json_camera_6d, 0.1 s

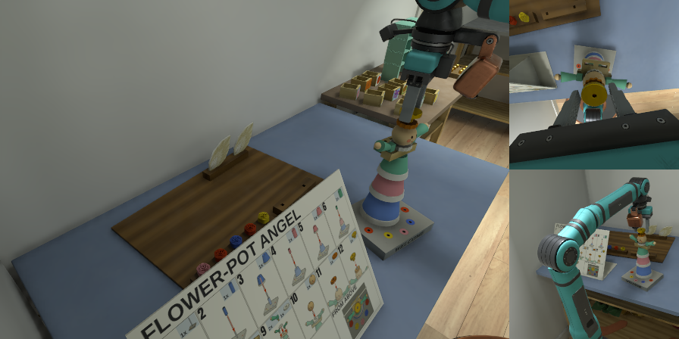R 311 -119 652, 0 81 58, 60 -47 65, 50. Base. Camera 586, 1 -81 -58
{"arm": {"position": [0.311, -0.119, 0.652], "rotation": [-0.803, -0.349, 0.484, 0.597, -0.467, 0.653], "gripper": 0.050}, "base": [0.000, 0.000, 0.000]}

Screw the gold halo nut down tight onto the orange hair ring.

{"arm": {"position": [0.311, -0.118, 0.651], "rotation": [-0.823, -0.332, 0.461, 0.568, -0.479, 0.669], "gripper": 0.050}, "base": [0.000, 0.000, 0.000]}
